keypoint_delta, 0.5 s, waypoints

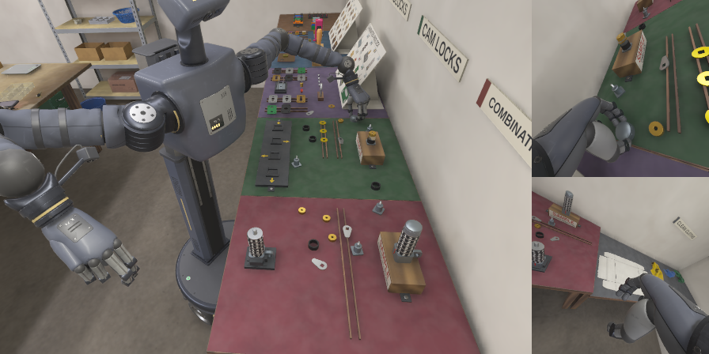R -294 480 314, 0 100 0, 86 0 -52, 48, tips 15 15 124, 24 79 126, 6 79 125, -10 40 66, -21 39 59. L 360 733 1222, 0 100 0, -54 0 84, 29, tips 16 -27 124, 25 -70 125, 6 -70 125, -10 -40 60, -21 -39 54. Camera 753, -3 66 75, 100 5 0

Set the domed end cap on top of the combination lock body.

R500500500497500502505500497t500500500i500500500m500501500r500500500l500500500 L499479497508500488492500513t504462483i497520493m499520492r500499496l500499497
